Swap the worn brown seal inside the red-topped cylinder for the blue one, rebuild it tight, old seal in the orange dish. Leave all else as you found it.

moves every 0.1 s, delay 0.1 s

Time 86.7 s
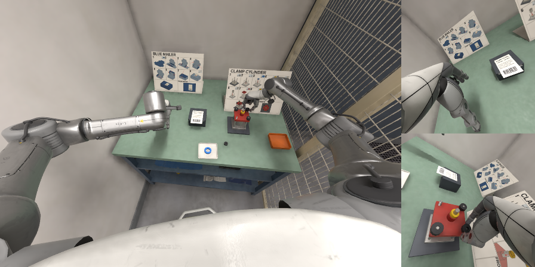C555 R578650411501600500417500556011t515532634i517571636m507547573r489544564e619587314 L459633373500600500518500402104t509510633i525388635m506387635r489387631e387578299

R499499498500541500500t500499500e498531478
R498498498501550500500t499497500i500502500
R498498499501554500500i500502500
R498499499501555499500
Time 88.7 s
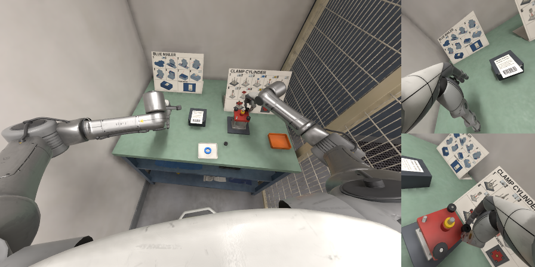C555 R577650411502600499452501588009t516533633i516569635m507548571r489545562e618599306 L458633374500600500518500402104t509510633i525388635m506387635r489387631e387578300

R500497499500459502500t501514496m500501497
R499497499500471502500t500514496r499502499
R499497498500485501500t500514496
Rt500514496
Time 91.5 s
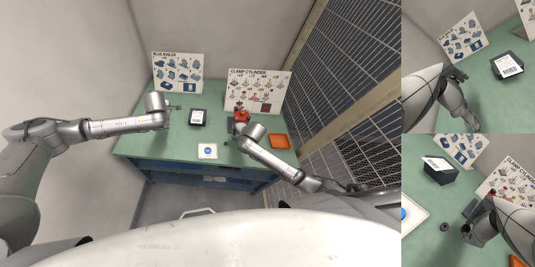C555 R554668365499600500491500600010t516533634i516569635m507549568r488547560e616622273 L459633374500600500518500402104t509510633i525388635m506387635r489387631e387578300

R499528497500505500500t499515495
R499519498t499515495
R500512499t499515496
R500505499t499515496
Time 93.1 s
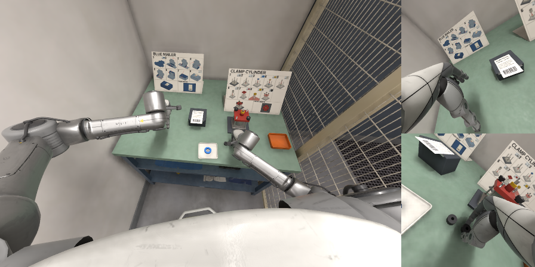C555 R554680364500600500498500600010t516533633i516569635m507549568r488547560e609628268 L459633374500600500518500402104t509510633i525388635m506387635r489387631e387578300

R500500499t498515496
Rt498515495
Rt498513496i502486496
Rt499506499i501494499
Rt500499500i500501500
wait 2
Rt500499500i500501500
Rt500498500i500502500
hold
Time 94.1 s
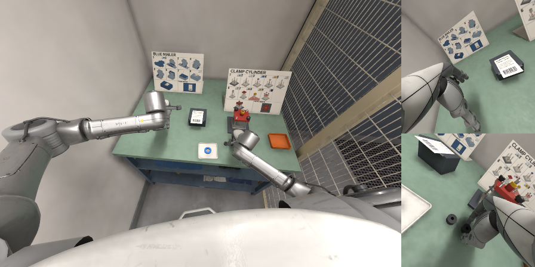C555 R554681364500600499498501600014t515530634i516572635m507549568r488547560e609628268 L459633374500600500518500402104t509510633i525388635m506387635r489387631e387578300

Rm500500501r500499501
Rt500499500i500501500m500499506r500498505
R500498499t500499500r501497507
Rt500498500i500501500m499500506r501498507
R500498499m499500502r500499506
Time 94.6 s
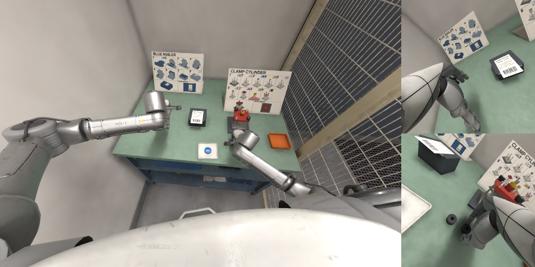C555 R554680364500600500498500600016t515529634i516573635m507548573r489544566e609628268 L459633374500600500518500402104t509510633i525388635m506387635r489387631e387578300

R499493499m500500502
R499485499m500500502r500500502
R500473500500504499500m500500502
R501463501500510499500m500500502
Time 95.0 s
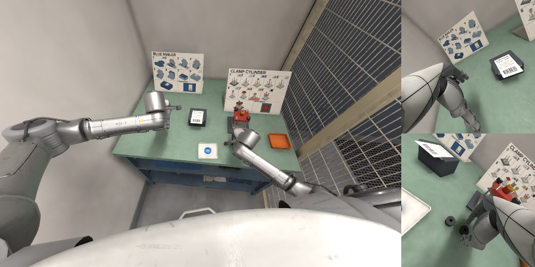C555 R554676364500600500498500600017t515527634i516574635m507547576r489543571e610628268 L459633374500600500518500402104t509510633i525388635m506387635r489387631e387578300

R502459502500514500500m500500502e491501513
R502459503500517500500m500500502e488502516
R504462505500519500500m500500502
R505467506500519499500m500500502
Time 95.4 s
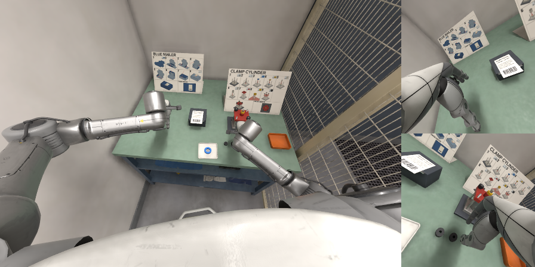C555 R556658366499600500523500597017t515527634i516574635m507547579r489543571e605629274 L459633374500600500518500402104t509510633i525388635m506387635r489387631e387578300

R506469509500519499500
R507472510499519499500
R510474512499519499500
R511476515500519499500
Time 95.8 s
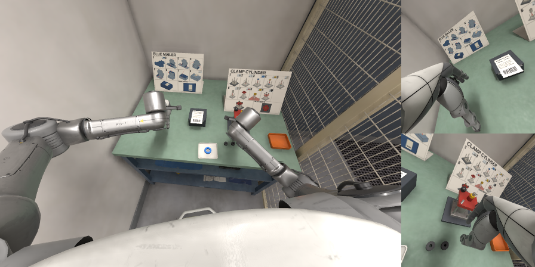C555 R558648370499600500546500589017t515527634i516574635m507547580r489543571e598630280 L459633374500600500518500402104t509510633i525388635m506387635r489387631e388578300

R514480518500519499500e484493529
R516484520500520500500e486491529
R519489524500520500500
R521494526500519499500
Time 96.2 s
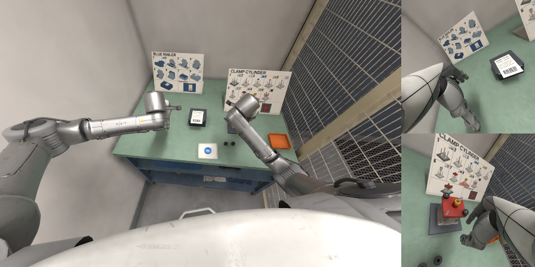C555 R565640378499600500569501572017t515527634i516574635m507547580r489543571e592628290 L459634374500600500518500402104t509510633i525388635m506387635r489387631e388578300

R522500528500517499500
R523505528500515499500
R520507524501511499500
R514507517501507499500
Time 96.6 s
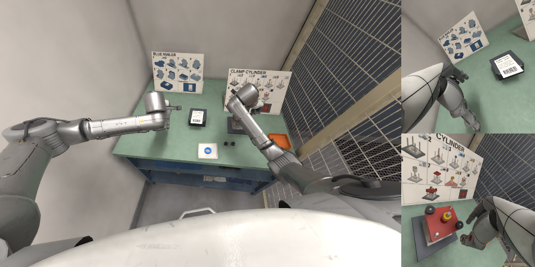C555 R574641390500600499584501554017t515527634i516574635m507547580r489543571e587624300 L459634374500600500518500402104t509510633i525388635m506387635r489387631e388578300

R508504508
R503501502
R500500499501500500500
hold
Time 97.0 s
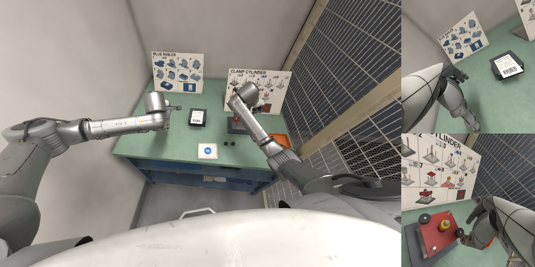C555 R577643393500600499586500551017t515527634i516574635m507547580r489543571e586622303 L459633374500600500518500402104t509510633i525388635m506387635r489387631e387578300

R500499499
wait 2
R499507499
R499515499
R500518499t501503501i500496501
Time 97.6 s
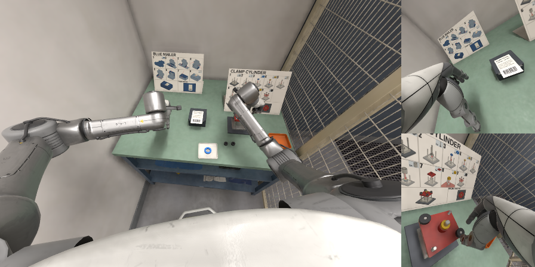C555 R576644394500600500586500551017t515527634i516574635m507547580r489543571e586622302 L459634374500600500518500402104t509510633i525388635m506387635r489387631e387578300

R500515499e501501498
R500509499t501504500i500495500
R500503499501498500500t501505500i500495499
R499500499500488500500t500504499i500493498
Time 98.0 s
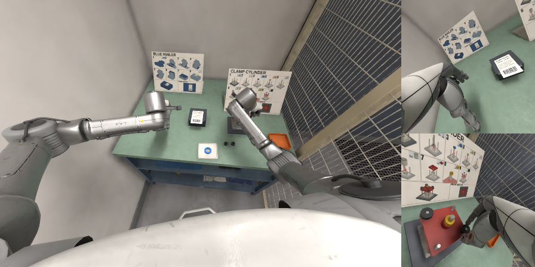C555 R576651394500600500586500551013t515530634i517570636m507547580r489543571e586624301 L459634374500600500518500402104t509510633i525388635m506387635r489387631e387578300

R500499499500476500500t501512497i502486496m500500497r500500498
R500499498500461500500t502519494i504479493r500500497
R500499498500450501500t502520493i504479492m500500496r500500497e552489478
R500499498500444501500t501521493i503478492m500500497r500500497
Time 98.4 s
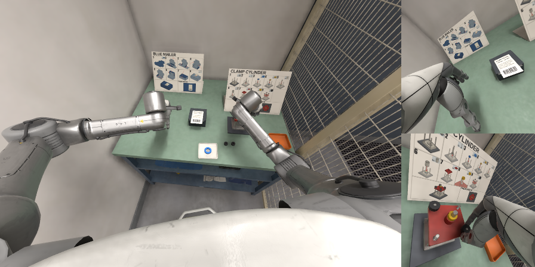C555 R576651394501600499565500576009t516532634i517568635m507547578r489544569e596623295 L459634374500600500518500402104t509510633i525388635m506387635r489387631e388578300

R500499498500443501500t502520493m500500497r500500497
R500499498500443502500t502520494m500500497r500500497
R500499498500443502500t502520494m500500497r500501497
R500499498500443502500t502520494m500500497r500501497
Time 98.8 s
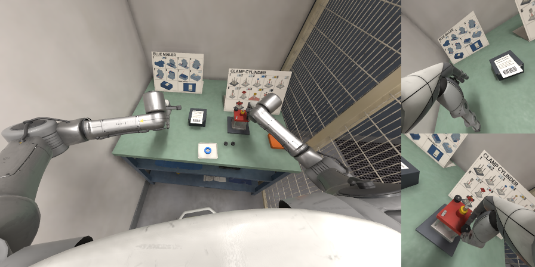C555 R576651394502600499488501599009t516532634i516568635m507547574r489544565e618612290 L458633374500600500518500402104t509510633i525388635m506387635r489387631e387578300

R501499498500445502500t501515496i503484495r500500498
R501499498500455502500t500505499i501495499m500500501r500499501
R501499499499469501500t500499500i500501500m500500502
R501498499499493501500r500500502
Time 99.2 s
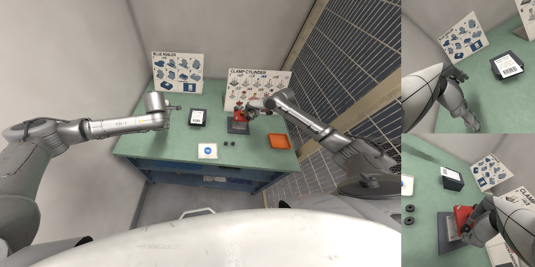C555 R576651394501600500423500563010t515532634i517568635m507547571r489544563e630594298 L458633374500600500518500402104t509510633i525388635m506387635r489387631e387578300

R500499499500517501500t500499500
R500499498500538500500t500499500i500500499e496524480
R499498498500551500500t500497500i500502500
R498498499501557500500i500502500
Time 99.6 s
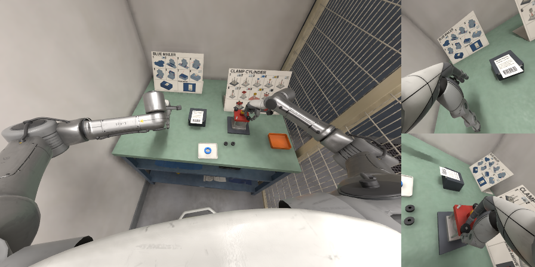C555 R576651393500600499434501575013t515530634i516571635m507547573r489544565e630596295 L459633374500600500518500402104t509510633i525388635m506387635r489387631e387578300

R498498500502557499500
R498499500501558499500
R498499500501558499500t500502500i500498500m499500507r500500507
R498499500500558498500t501505500i500495500
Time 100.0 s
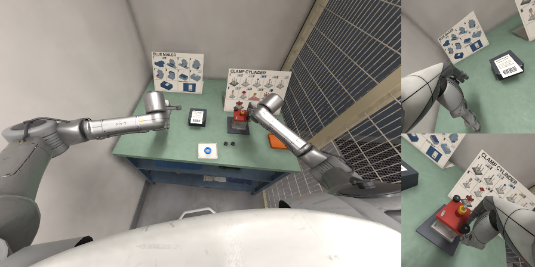C555 R576651394499600499511501599016t515528634i516573636m507547573r489544565e616614291 L458633374500600500518500402104t509510633i525388635m506387635r489387631e387578300

R498498499500555498500i500495500
R498498499500545498500t500501500i500499500r500500501
R499498499499531498500t501506498i501494498m500500499r500500499
R499499499499507498500t501514496i502486495m500500496r500500497e493497509
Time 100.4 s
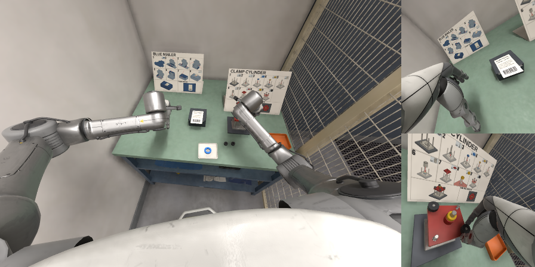C555 R577651394498600501577501564012t515530634i517570636m506547580r489544572e593623298 L459634374500600500518500402104t509510633i525388635m506387635r489387631e388578300

R500498499500483498500t502520494i503480493r500500497
R501498498500463499500t501516496i502484495m500500497r500500497
R500498498500450500500t501518495i502482494m500500497r500500497
R500498498500443500500t502519494m500500497r500500497e556478481
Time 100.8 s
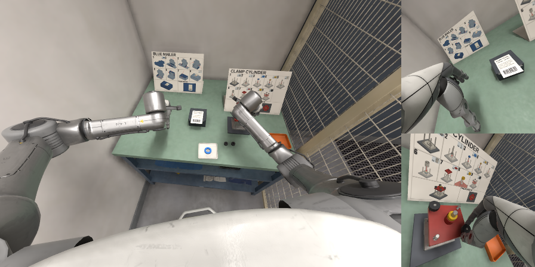C555 R576651394500600499558500582009t516532634i517568635m507548576r489544568e603620294 L459633373500600500518500402104t509510633i525388635m506387635r489387631e387578300

R500499498500442501500t501518494i503481493m500500497r500500497
R500499498500443502500t501518494m500500497r500501497
R500499498500443502500t501518494m500500497r500501497
R500499498500443502500t501518494m500500497r500501497
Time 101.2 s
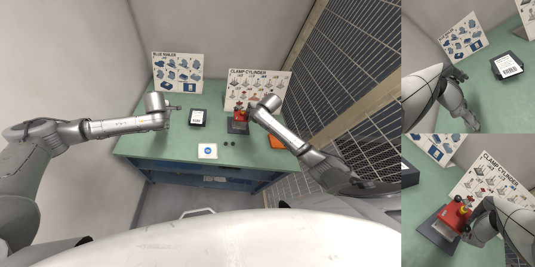C555 R576651394501600499488501599009t516533634i516569635m507548572r489544564e620610291 L458633374500600500518500402104t509510633i525388635m506387635r489387631e387578300

R501499499500445502500t501513496i503485495
R501498499500455502500t500505499i501495499m500500501r500500501
R501498500500469501500t500499500i500501500m500500502
R500498499500493501500
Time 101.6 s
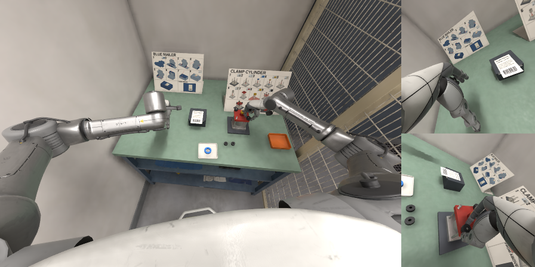C555 R576651394501600500423501563010t516532633i517569635m507548570r489545562e631591299 L459634374500600500518500402104t509510633i525388635m506387635r489387631e387578300

R500499499500517501500t500499500
R500499499500537500500i499500500e497523482
R499498499500548500500t500498500i500501500
R497498499501554500500
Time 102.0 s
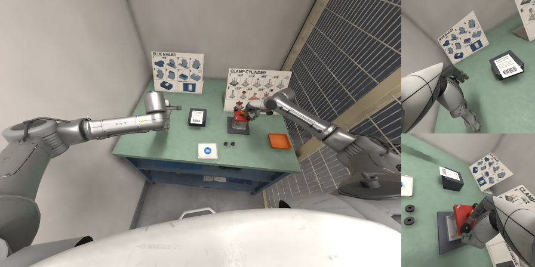C555 R577651393501600499434501575012t515531634i516572635m507548571r489545563e631593296 L458633374500600500518500402104t509510633i525388635m506387635r489387631e387578300

R497498499501557499500
R498499500501557499500
R499498501501557499500t500500501i500501500m500499509r500498508
R499498500501558498500t501503501
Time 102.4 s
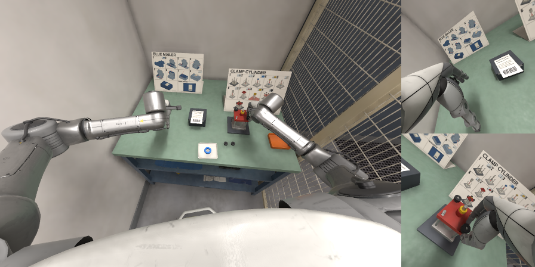C555 R576651394499600499508501600015t515529634i517573635m507548571r489545563e618612291 L458633374500600500518500402104t509510633i525388635m506387635r489387631e387578300

R498498499500557498500t501504500
R497499499500547498500t500502500i500499500
R498499499499534498500t501508498i501493499m500501499r500501499
R499499499499509498500t501515495i501485496m500500497r500500497e489498510
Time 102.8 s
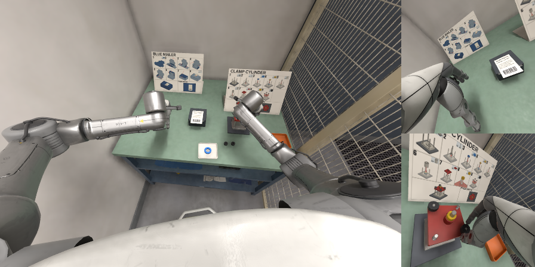C555 R577651394498600501576501565014t515530634i517574635m507547580r489543571e596622298 L459633374500600500518500402104t509510633i525388635m506387635r489387631e388578300

R500498499500485498500t502521493i502481494m500500496r500500497
R501498499500464499500t501519493r500500497
R500498499499450500500t502520494i503483495m500500497r500500497e550485481
R500498499500444500500t501520494m500500497r500500497
